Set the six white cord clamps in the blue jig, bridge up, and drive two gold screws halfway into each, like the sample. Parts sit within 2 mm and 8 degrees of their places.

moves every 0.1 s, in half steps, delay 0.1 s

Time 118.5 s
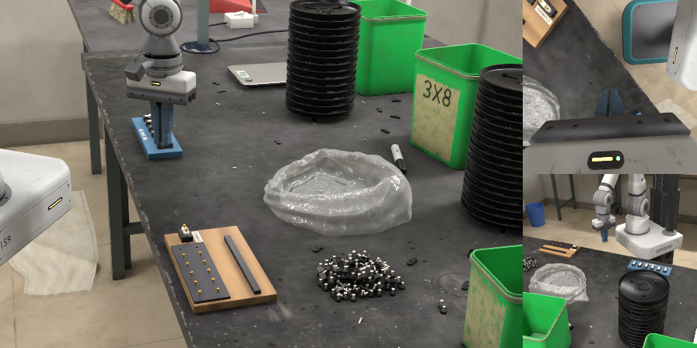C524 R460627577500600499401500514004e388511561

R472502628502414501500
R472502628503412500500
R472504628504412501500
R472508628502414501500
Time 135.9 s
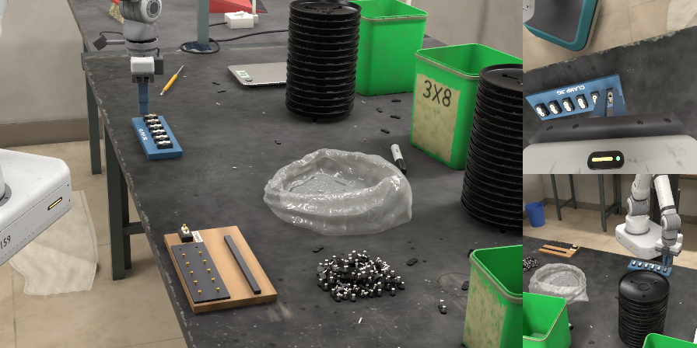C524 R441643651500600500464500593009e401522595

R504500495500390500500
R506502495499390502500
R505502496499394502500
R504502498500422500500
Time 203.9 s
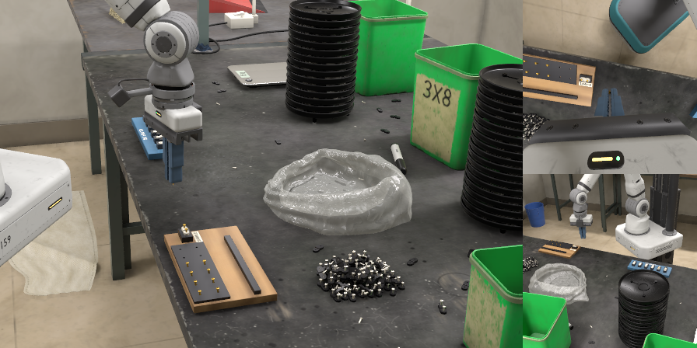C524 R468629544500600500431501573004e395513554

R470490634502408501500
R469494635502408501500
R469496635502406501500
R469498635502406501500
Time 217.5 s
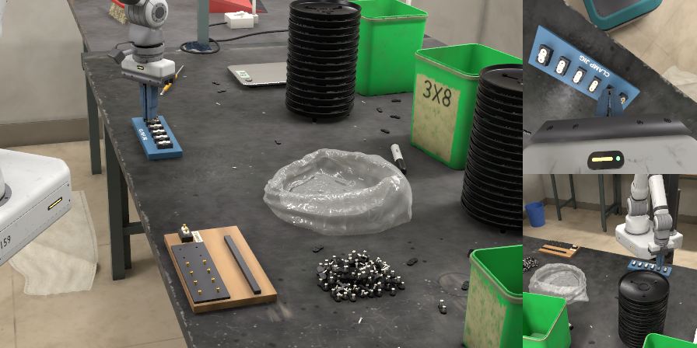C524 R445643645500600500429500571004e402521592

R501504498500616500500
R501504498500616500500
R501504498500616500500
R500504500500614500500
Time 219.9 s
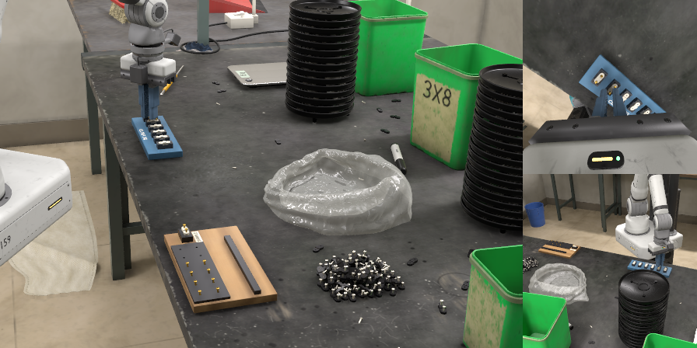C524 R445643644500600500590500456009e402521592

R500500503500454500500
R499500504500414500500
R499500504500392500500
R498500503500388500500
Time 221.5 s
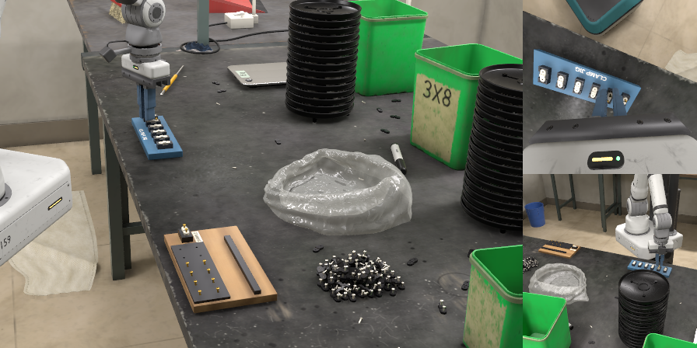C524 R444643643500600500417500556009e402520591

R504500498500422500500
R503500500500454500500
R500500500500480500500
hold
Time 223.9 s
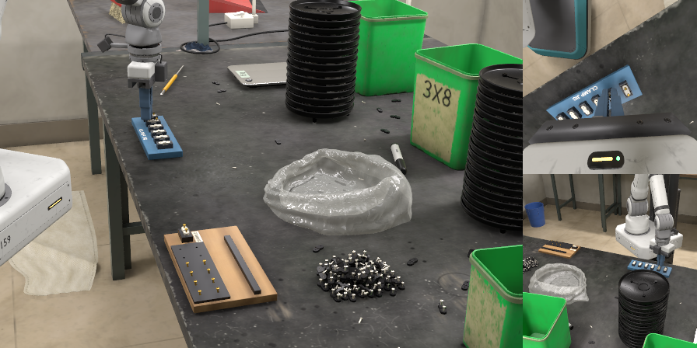C524 R443643645500600500531500595004e402521592

R502504504500590500500
R502504501500546500500
R500504500500514500500
hold
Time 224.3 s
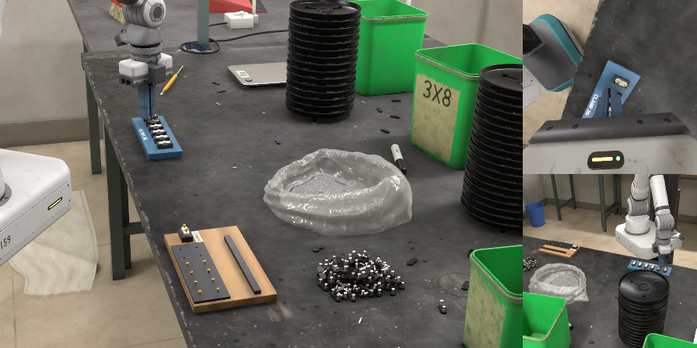C524 R444644646500600500567500575004e402521593

hold
R500502500
R500500500500500500510
R500500500500500500506
hold
R500500500
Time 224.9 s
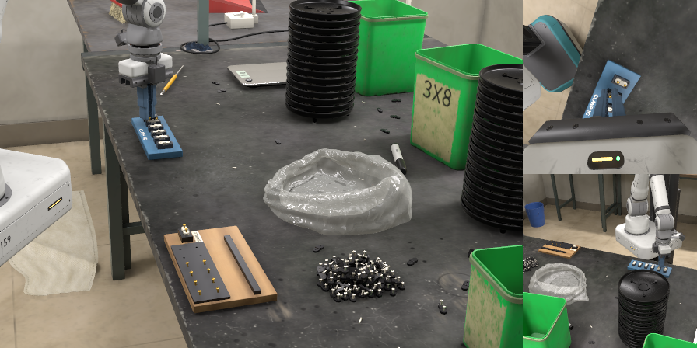C524 R443644646500600500567500575014e402521593

hold
hold
R500500500500494500500
R500498497500456500500
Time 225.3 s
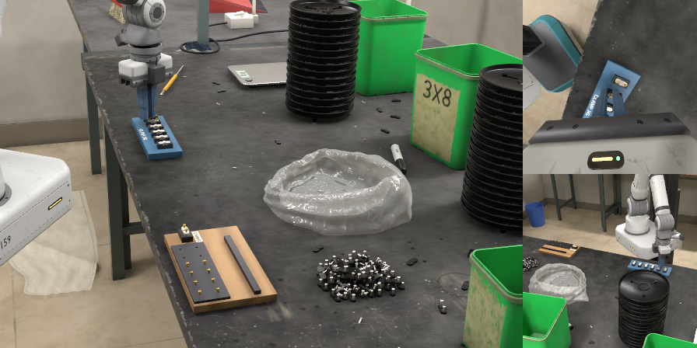C524 R443644646500600500566500575009e402521593

R498496496500414500500
R498498493500394500500
R498500493499390502500
R501500493499390502500
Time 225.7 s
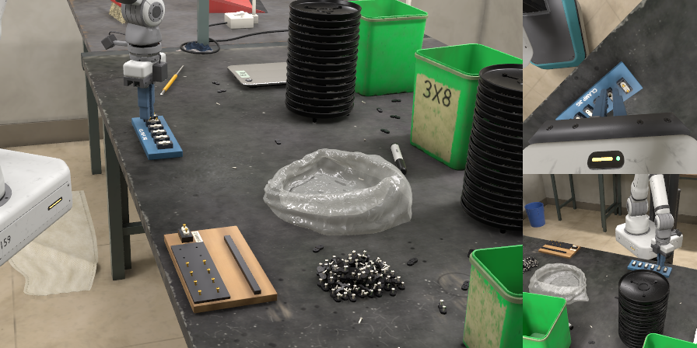C524 R443643645501600500512500599009e401521592

R502500494500390500500
R502500494500390500500
R502500494499390502500
R504500495499390502500
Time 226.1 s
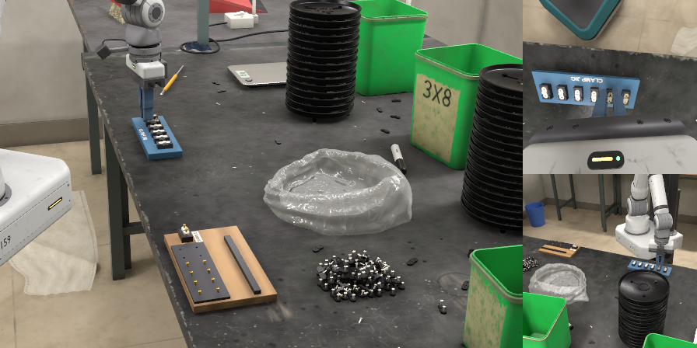C524 R443643643500600500436500577009e401520591

R505502496502396501500
R504502498502424501500
R504500498500456500491
R502500501500480500500
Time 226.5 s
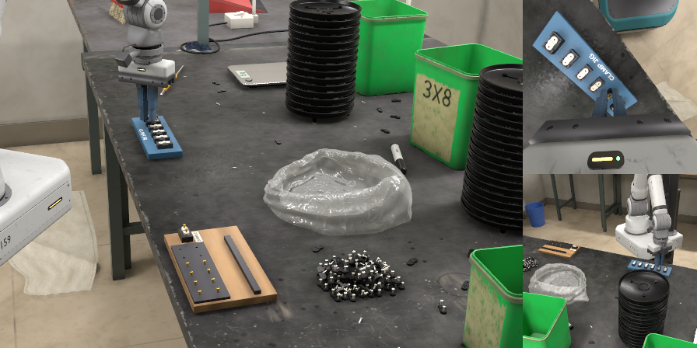C524 R444644643500600500403500524009e402521591

R500500500
hold
hold
hold
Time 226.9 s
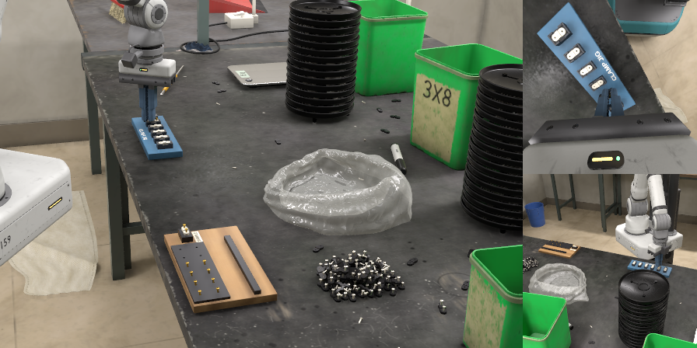C524 R444644643500600500402500519003e402521591

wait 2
R500502500
R500504500498508499500
R497504500498546499500
R496504502500588500500
R495504504500610500500
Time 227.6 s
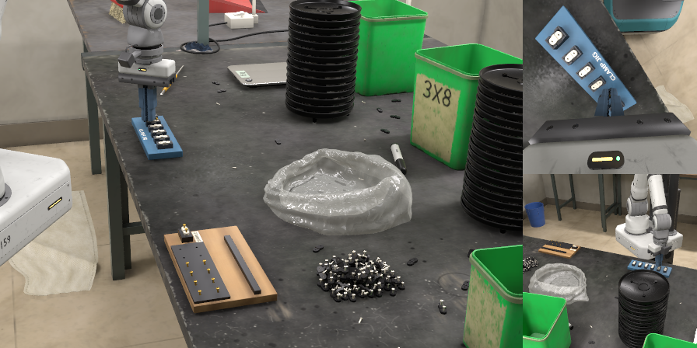C524 R444644643501600500408501540003e402520591

R495504504500616500500
R496504505500616500500
R498504506500616500500
R498504506500618500500
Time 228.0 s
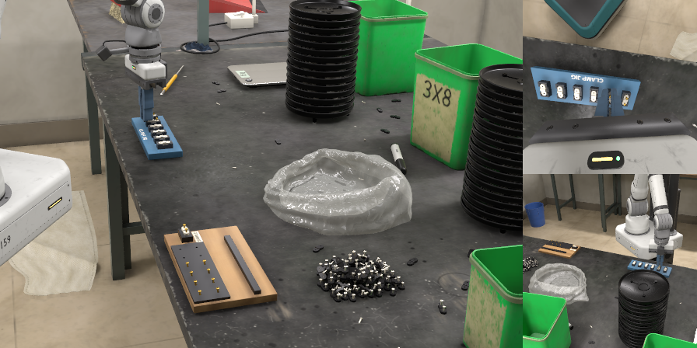C524 R443644644501600500467500594003e401521592

R501504506500618500500
R502504507500616500500
R504504505500608500500
R502504504500570500500
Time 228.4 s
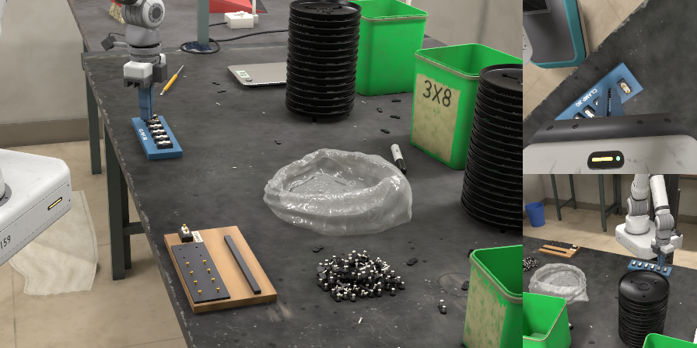C524 R443644645501600500548500588003e402521593

hold
R500504500
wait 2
R500502500
R500500500500502500510
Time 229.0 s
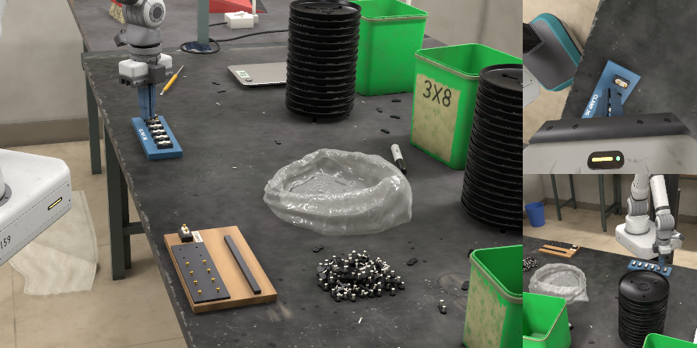C524 R443644646501600500565500576003e402521593

R500500500500502500506
hold
hold
R500500500500492500500
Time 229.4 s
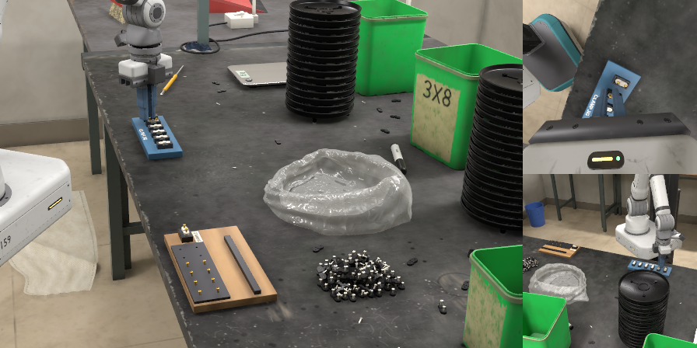C524 R443644646501600500566500575009e402521593

R500498497500454500500
R498496496502416501500
R498496493500396503500
R498498493499392502500
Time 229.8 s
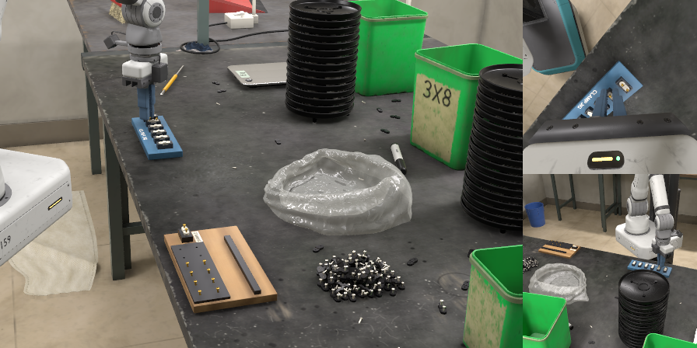C524 R443643645500600500521500598009e402521592

R501500493500390500500
R501500493500390500500
R503502492500390500500
R504502495500390500500
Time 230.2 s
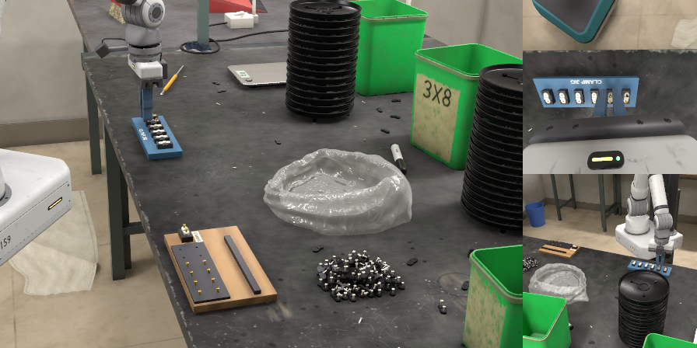C524 R443643643500600500444500583009e401520591

R505500496500392500500
R505500496500396500500
R504500498500424500500
R501500498500456500491
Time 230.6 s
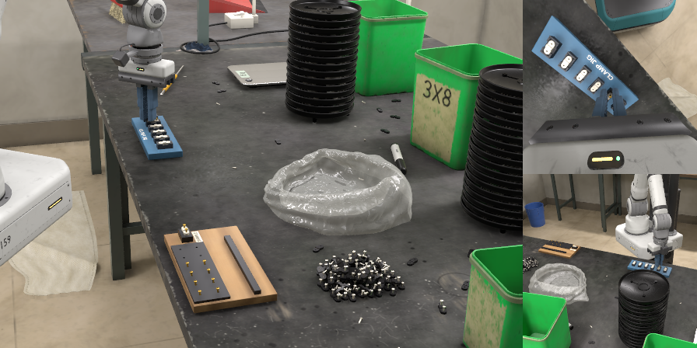C524 R444644643500600500404500527009e402520591

R500500500500480500500
hold
hold
hold
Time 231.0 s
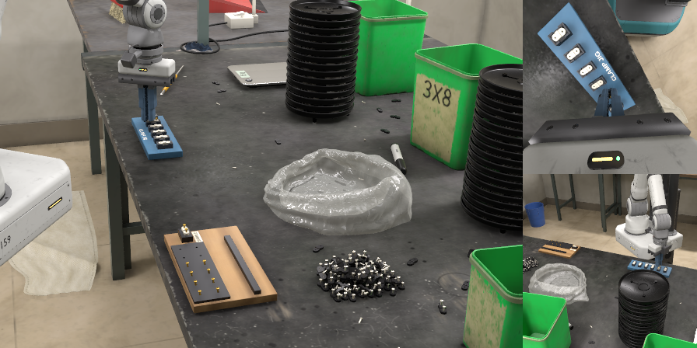C524 R444643643500600500402500518004e402520591

hold
R500502500
R500504500500508500500
R499504502500546500500
R496504502500590500500
R495504504500612500500
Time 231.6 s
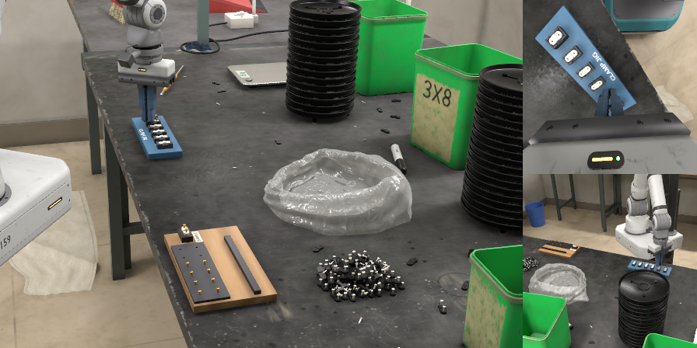C524 R444644643500600500408500539004e402520591

R496504505500616500500
R496504505499616502500
R498504506500616500500
R501504506500616500500
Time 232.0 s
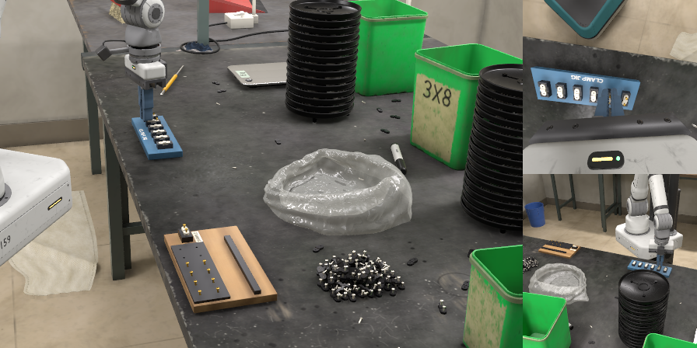C524 R443644644500600500467500594004e401521592

R501504506500616500500
R502504507500618500500
R504504505500610500500
R503504502500570500500
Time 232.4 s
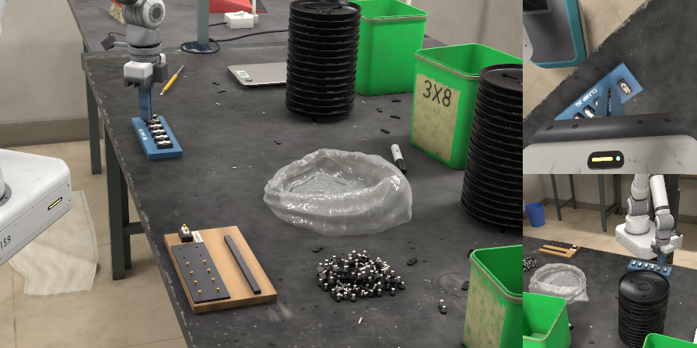C524 R443644645500600500548500588004e402521593

hold
R500504500500506500500
hold
hold
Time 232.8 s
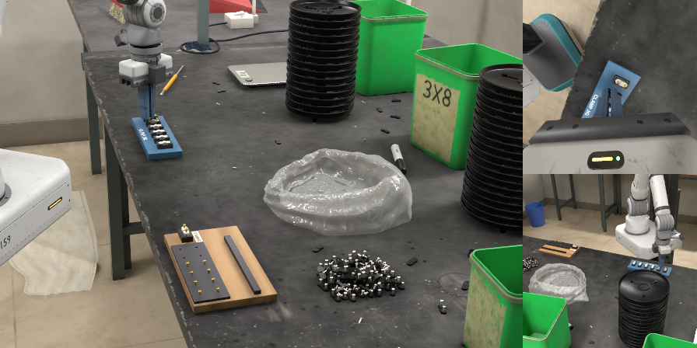C524 R443644646500600500565500576004e402521593

R500502500
R501500498500500500510
R501500498500500500506
hold
R500500500
R500500500500494500500
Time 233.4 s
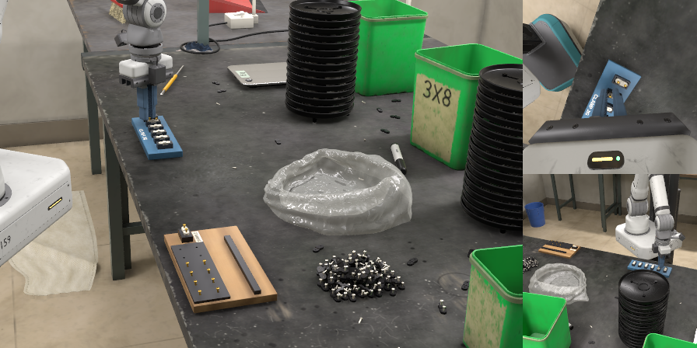C524 R444644646500600500565500576009e402521593

R498498499500456500500
R498498496500416500500
R498498493500394500500
R498498493500390500500
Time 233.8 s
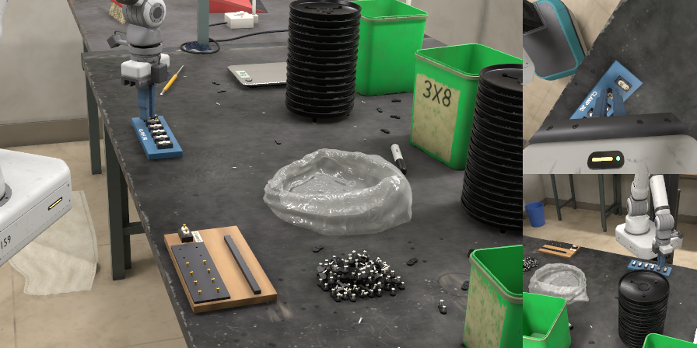C524 R443643645500600500530500595009e402521592

R501500493500392500500
R501500493500392500500
R502500494499390502500
R504500495499390502500
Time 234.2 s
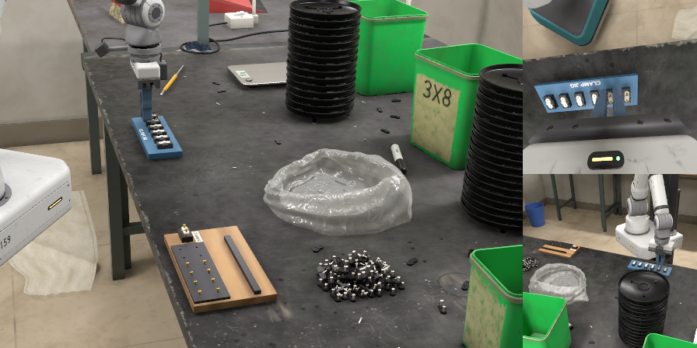C524 R443643644500600500453500588009e401520591

R505502496500390500500
R505502496502396501500
R504500498500424500500
R503500500500456500491
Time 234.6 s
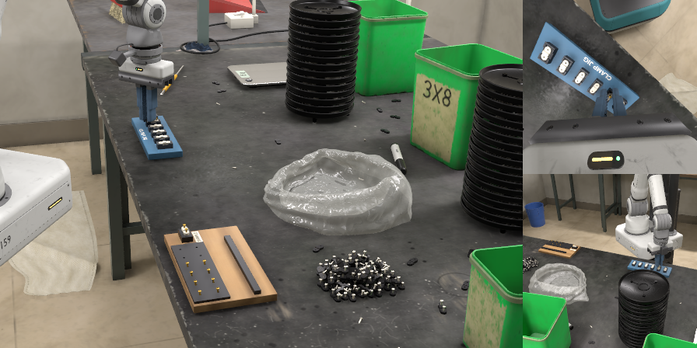C524 R444644643500600500405500531009e402521591

R500500500500482500500
R501500498500494500500
hold
hold
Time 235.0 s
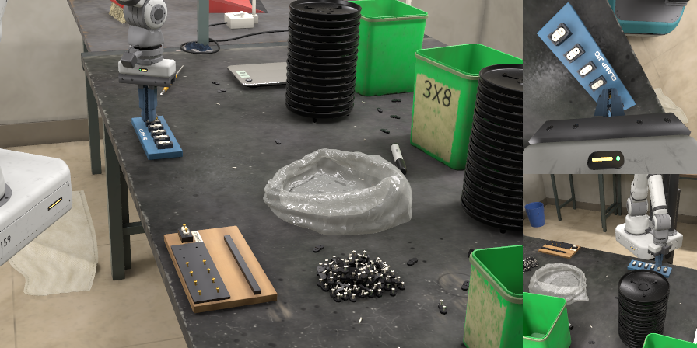C524 R445644643500600500402500518004e402521591

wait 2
R500502500
R500504500500508500500
R497504500500548500500
R496504502500590500500
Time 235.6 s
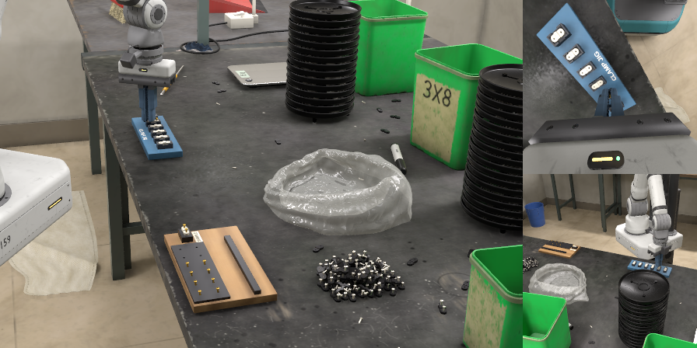C524 R444644643500600500405500531004e402521591

R495504504500610500500
R495504504499614502500
R496504505499616502500
R498506506500618500500
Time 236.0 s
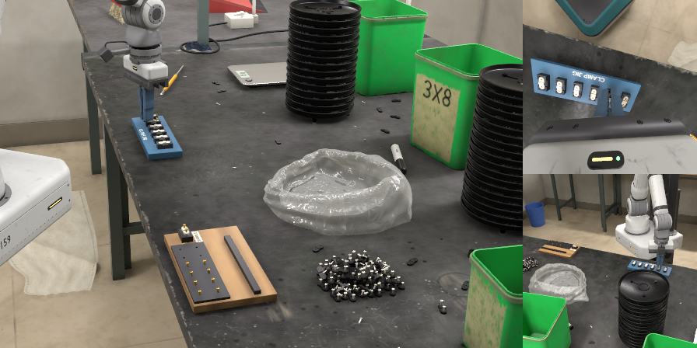C524 R443644644500600500457500590004e402521592

R498504506498618499500
R501504506500616500500
R502504507500616500500
R504504505500608500500
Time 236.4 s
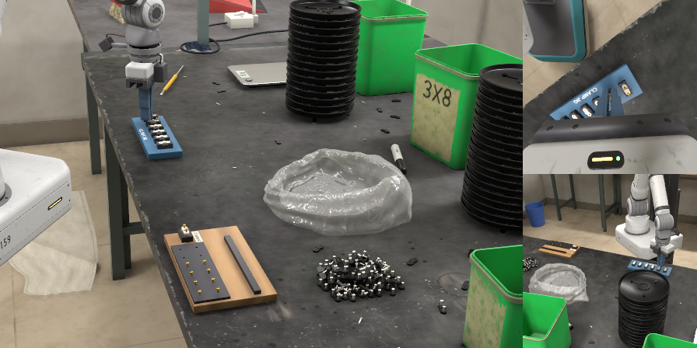C524 R443644645500600500539500592004e402521592

R503504502500570500500
R502504501500528500500
hold
hold
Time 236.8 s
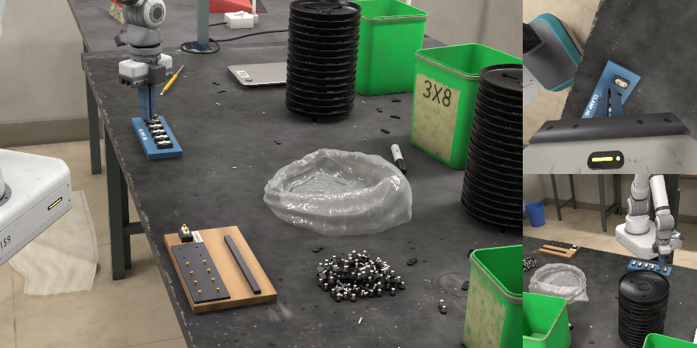C524 R443644646500600500565500576004e402521593

R500502500500500500510
R500500500500500500508
hold
hold
hold
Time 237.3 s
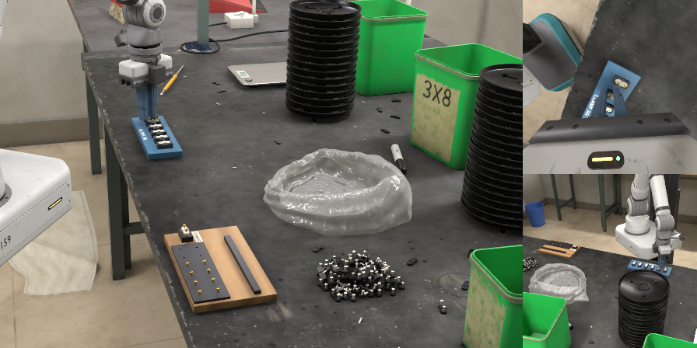C524 R443644646500600500565500576012e402521593

hold
R500486497500498500500
R502474491500496500500
R508466473500496500500
R516466449500496500500
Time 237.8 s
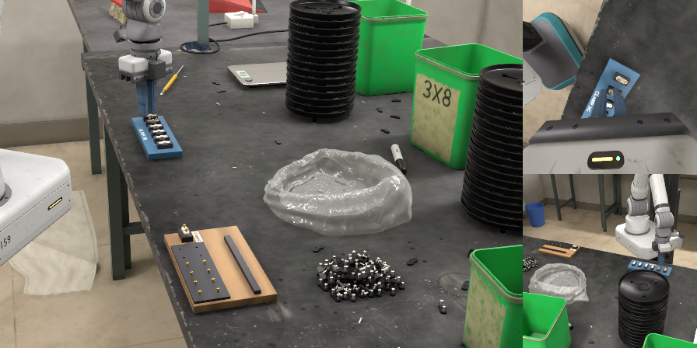C524 R444639643500600500564500577012e400519589

R522468423500496500500
R528474402500496500500
R533478389500494500500
R535482380
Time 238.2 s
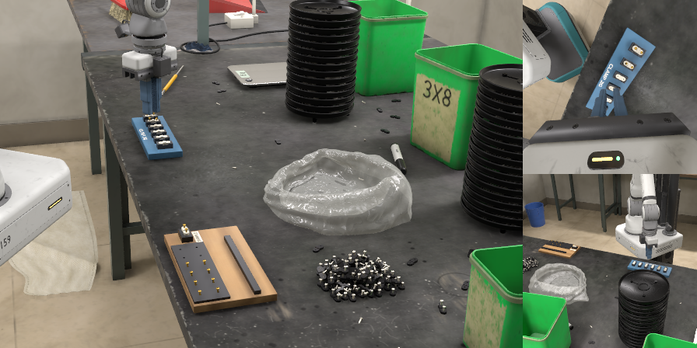C524 R450634624500600501561499579012e397515577

R536486376499496502500
R537490374499494502500
R538492373498494499500
R538494373498496499500
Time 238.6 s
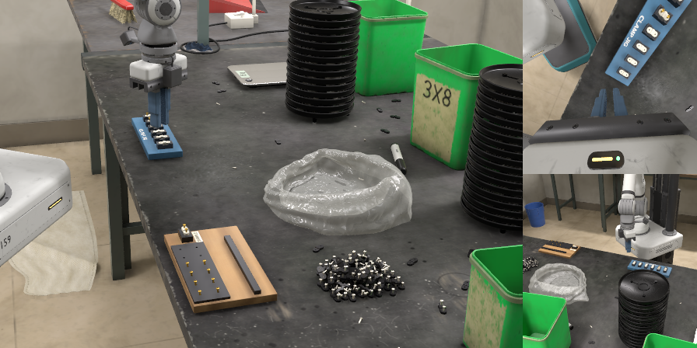C524 R457631598500600501558499581012e394513566

R537496374498496499500
R537498374497494500500
R538500373497494500500
R538502373498496499500
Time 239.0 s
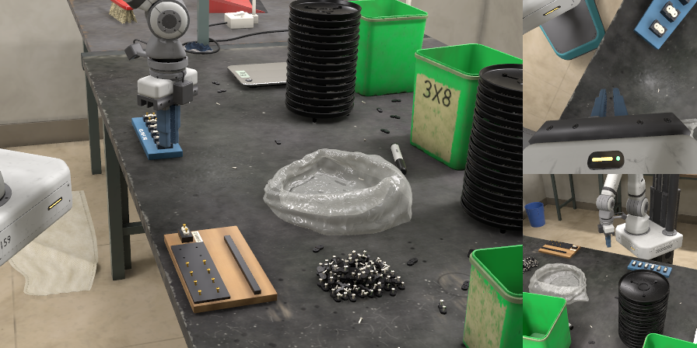C524 R465630571500600501555499584012e395513560

R538504373498496499500
R538504373498494499500
R538508373
R538510373497496500500
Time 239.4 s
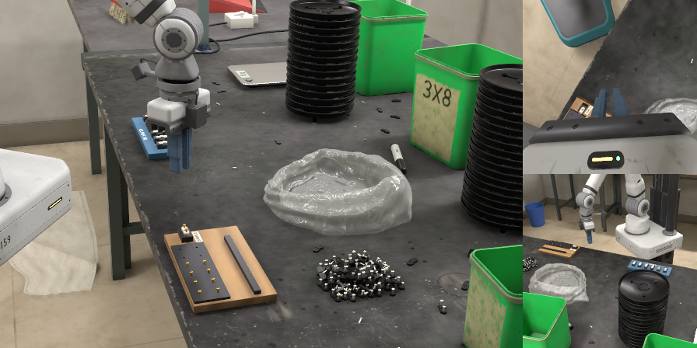C524 R473631544500600501552499585012e401514553

R537512377497494500500
R536514381
R532516393498496499500
R528518405498494499500
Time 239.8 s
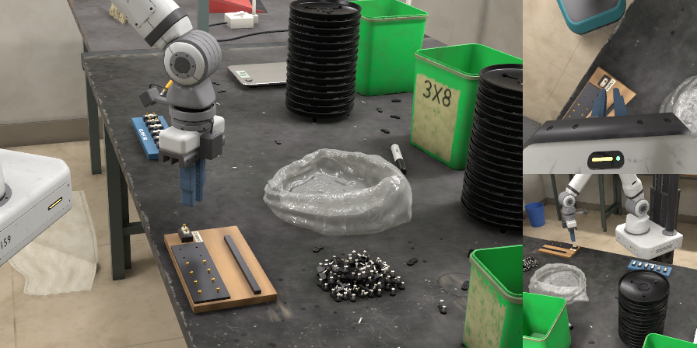C524 R480634520500600501550499587012e411518544

R525520418
R523522432499496502500
R516524447499494502500
R512524461
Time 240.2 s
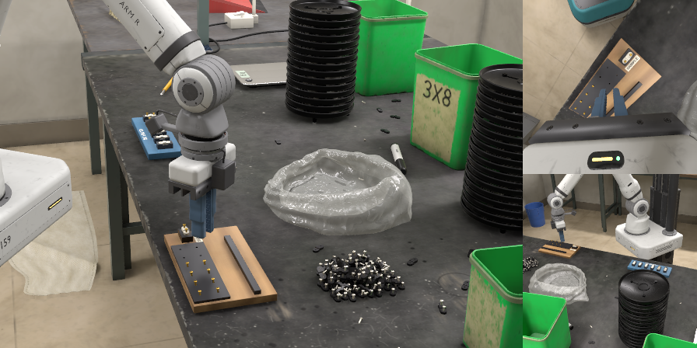C524 R484639505499600500546500589012e418523536

R507520478498496499500
R503516490
hold
hold
